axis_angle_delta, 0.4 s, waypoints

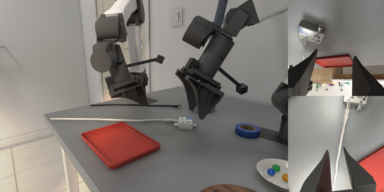R 239 -70 873, -26 14 -96, 54 84 -2, 31. L 203 106 872, 43 -29 -86, 62 78 4, 75. Camera 651 376 1053, -65 -71 -26, -73 68 -2

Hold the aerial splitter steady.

right position: -4.1 4.7 -0.8; rotation: 0.72 0.65 -0.24 4.8
left position: -4.8 -3.5 -1.6; rotation: -0.73 -0.33 -0.61 12.6
